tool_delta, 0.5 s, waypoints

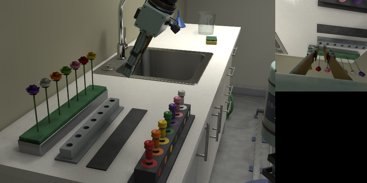R -28 389 1167, -41 90 15, -34 0 -94, 22. Base. Camera 562, 0 38 93, 100 0 0

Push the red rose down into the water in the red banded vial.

R390506585500462501500 B500500500
